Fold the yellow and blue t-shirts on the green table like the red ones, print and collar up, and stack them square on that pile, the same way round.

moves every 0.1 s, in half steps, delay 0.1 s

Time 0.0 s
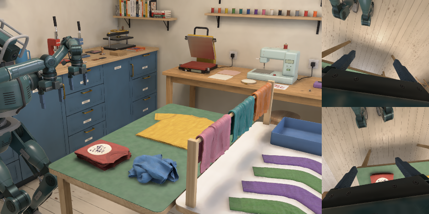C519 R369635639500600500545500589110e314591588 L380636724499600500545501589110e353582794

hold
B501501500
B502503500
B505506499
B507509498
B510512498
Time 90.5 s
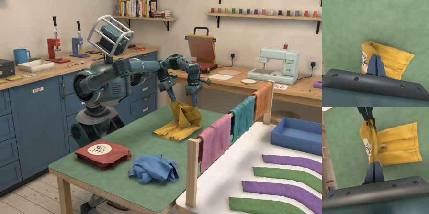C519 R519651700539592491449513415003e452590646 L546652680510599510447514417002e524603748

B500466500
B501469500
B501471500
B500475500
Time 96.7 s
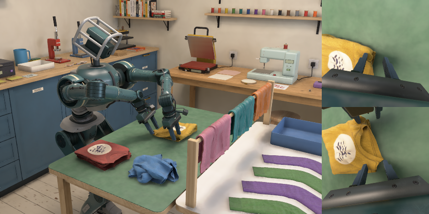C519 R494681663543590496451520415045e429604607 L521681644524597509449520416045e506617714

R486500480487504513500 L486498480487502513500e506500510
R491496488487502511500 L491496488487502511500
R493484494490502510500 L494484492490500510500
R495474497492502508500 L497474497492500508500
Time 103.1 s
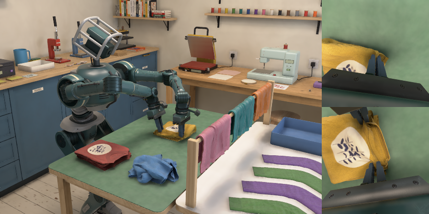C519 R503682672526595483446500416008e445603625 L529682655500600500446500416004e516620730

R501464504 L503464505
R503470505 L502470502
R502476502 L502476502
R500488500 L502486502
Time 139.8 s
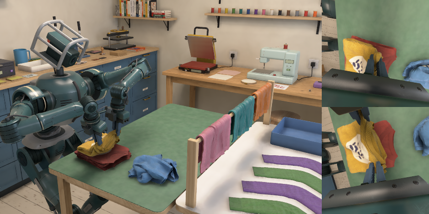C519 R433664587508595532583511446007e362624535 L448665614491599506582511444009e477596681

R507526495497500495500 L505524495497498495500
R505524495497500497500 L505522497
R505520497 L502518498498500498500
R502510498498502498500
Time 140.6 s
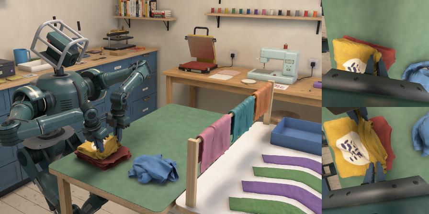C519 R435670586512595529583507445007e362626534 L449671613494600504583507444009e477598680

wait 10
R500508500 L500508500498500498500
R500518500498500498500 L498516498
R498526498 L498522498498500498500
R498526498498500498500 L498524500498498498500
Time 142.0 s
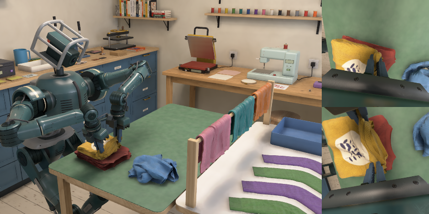C519 R435672586513595529583506445007e361627534 L449673613495600503582506444009e477599679

R498526500497500497500 L498526502498498498500e499502496
R498524500 L498524500498500498500
R498522498
L500516502
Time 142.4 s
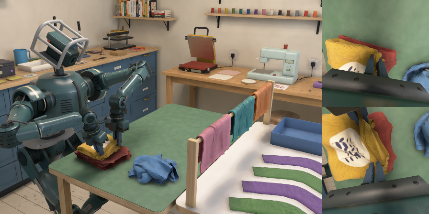C519 R434675586515595528583503445007e360628534 L449676612497600501583503444009e477599679

hold
hold
hold
R506518493498502500540 L509514496500500498540
R515518487 L519512488501500496540
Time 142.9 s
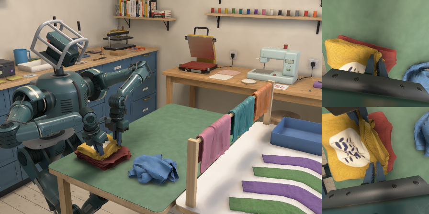C519 R435675585516595527583502444014e360628534 L449676612498600501583502444016e477599679

R520514484498500498500 L526510485499500496538
R518512486497500497500 L526508485
R512512491 L519508490498500498500
hold
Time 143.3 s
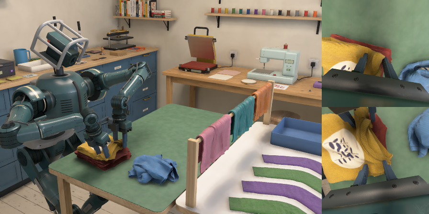C519 R438675583518595526583500444047e361629534 L453676609499600500583501444052e477600678

hold
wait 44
R500510500 L502506500
R500498500 L502488500
R500482500 L502468500
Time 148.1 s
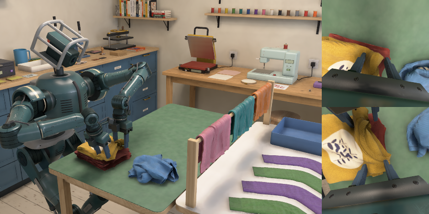C519 R438675583517595526583500444047e362628535 L454675609499600500583501444054e477600678

R500464500500498500500 L502450500498500498500e493470513
R498450498 L504442501495502497500e494466519
R497446493 L511442505493506496500e498472528
R495446485 L523444507492510498500e503480533
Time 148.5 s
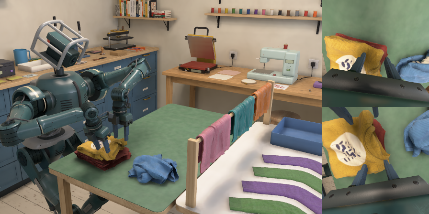C519 R438666582517595526583501445047e362625535 L455664610501600497582497443054e476594682

R490448473 L535448510490512498500
R484450462 L544452512491512496500
R482458453 L552462516491510496500
R483464449 L556470515490510498500
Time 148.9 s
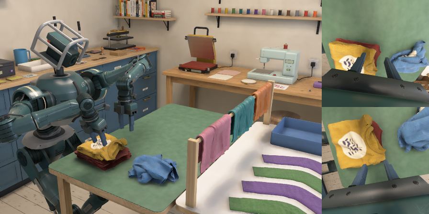C519 R435654573517595526583500444047e358621534 L465653613503599489576491436054e478592691

R484472453 L552480514492508498500
R485478460e478488499 L544486512494506499500
R489488475 L527494506
R496496491
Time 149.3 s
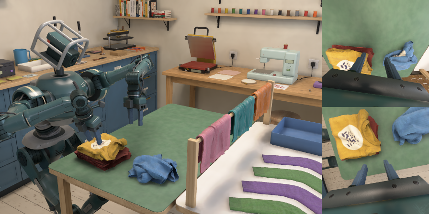C519 R432650566517595526583500444047e353619534 L473650615503599485574488433054e480594698

hold
hold
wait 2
L497506493503506503486
L495514485509514506500
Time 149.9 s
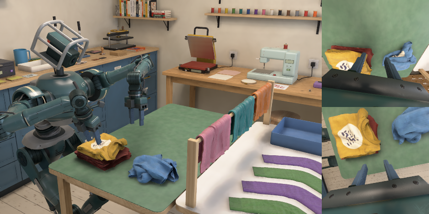C519 R433650566517595526583500444047e353619534 L472651614502599486573489432051e480594697

L491522475512518511500
L490524471515520514500
L491526469515522514500e491520439
L491526469515524516500e490524436
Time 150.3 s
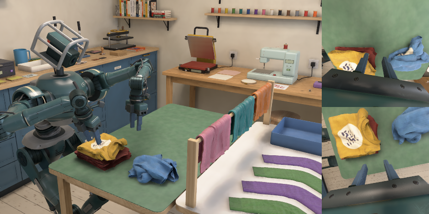C519 R433650566517595526583500444047e353619534 L471656609491600497562503422040e479598686

L491526469515524516500e486526435
L490526471515522514500
L491522475514520511500
L494516480510516509500
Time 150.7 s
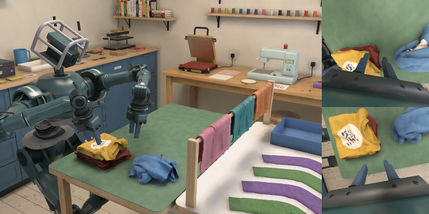C519 R433650566517595526583500444047e353619534 L469660603481598510548518414040e476604673

L496510489505510505500
hold
hold
hold
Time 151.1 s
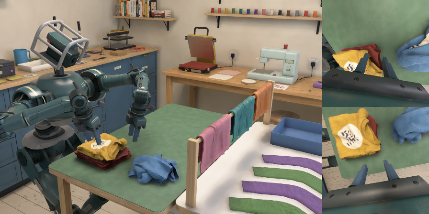C519 R433650566517595526583500444047e353619534 L468662601479597513543521412040e475606669

L495500503498492498496
L488500506499484494500
L484502509500478492500
L479504510500476492500
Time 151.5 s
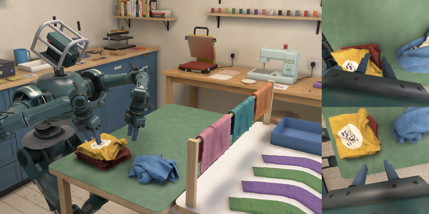C519 R433650566517595526583500444047e353619534 L465662602482598510554518418036e476604672

L479506510498474491500
L477508509498470489500e502478519
L479510510498468489500e499476514
L479514510498468489500
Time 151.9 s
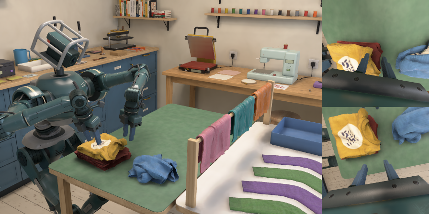C519 R433650566517595526583500444047e353619534 L461664604488599507570513430036e476600675

L482516506498470489500
L485520505498472489500
L487528505499482494500
L491540504
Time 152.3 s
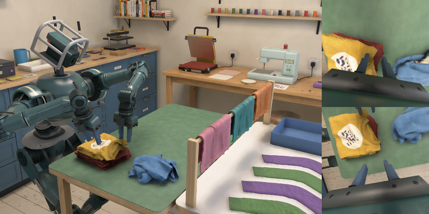C519 R432650566517595526583500444047e353619534 L458668606494600504583507444036e476599676

L495546503500498500500
L495544503
L496528501e501506496
hold
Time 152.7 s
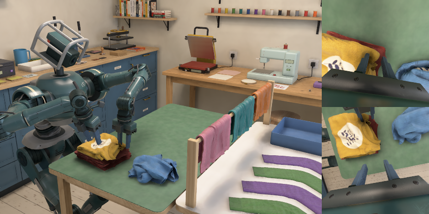C519 R433650566517595526583500444047e353619534 L457676606494600504583507445036e477602675

L500502500
hold
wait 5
L500502500500500500464
hold
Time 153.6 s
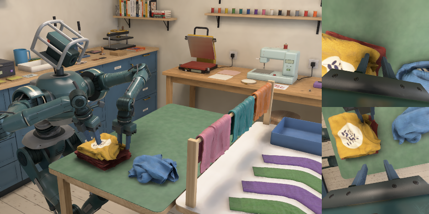C519 R432650566517595526583500444047e353619534 L457676606494600504583507445029e477602675

hold
hold
hold
hold
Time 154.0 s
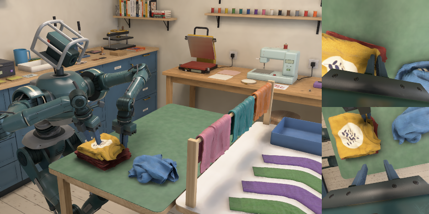C519 R432650566517595526583500444047e353619534 L457676606494600504583507445004e477602675

hold
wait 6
L504496499502502502500
L506490499505502507500
L511488498508500512500
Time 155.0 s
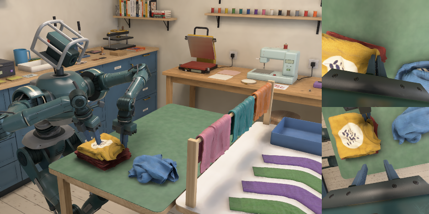C519 R433650566517595526583500444047e353619534 L458675606490599506583511445004e477602675

L511488498509498514500
L513492497513498517500
L513498497513496517500
L515502497513496517500
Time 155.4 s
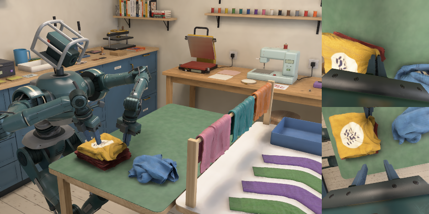C519 R433650566517595526583500444047e353619534 L460674606478597514582526448004e477606673

L515504499513496515500
L513506499511496515500
L511506498508496512500
L506504499505498507500
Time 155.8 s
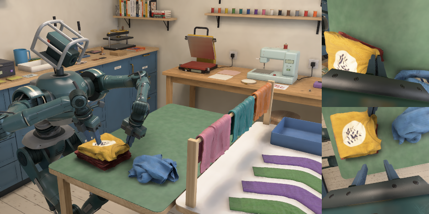C519 R433650566517595526583500444047e353619534 L463675605468593519580537453004e476611669

hold
hold
L502500500
hold
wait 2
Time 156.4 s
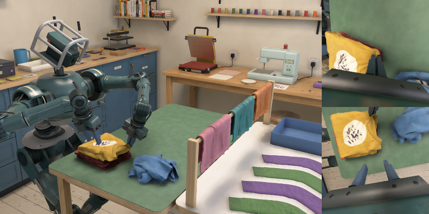C519 R433650566517595526583500444047e353619534 L463675605468593520580538453004e476612669

L502500498
hold
hold
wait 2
L495500503499500496500
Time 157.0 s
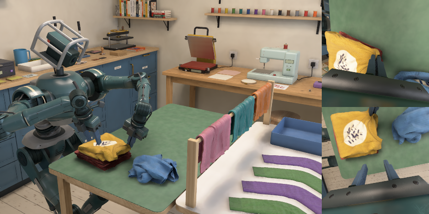C519 R433650566517595526583500444047e353619534 L463675605468593520580538453004e476612669

L491500504497500493500
L493498503497500495500
L498500502
L500500500
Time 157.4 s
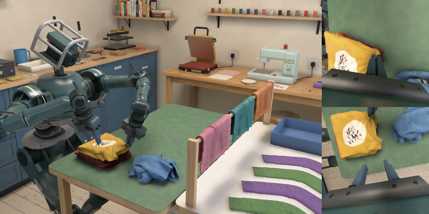C519 R433650566517595526583500444047e353619534 L462675606471594518581534452004e477610670

hold
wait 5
L498500500500500500537
hold
L500500500
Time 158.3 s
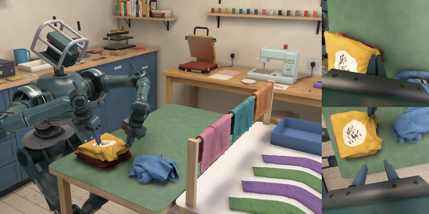C519 R433650566517595526583500444047e353619534 L462675606471594518581534452016e476610670

hold
hold
hold
hold
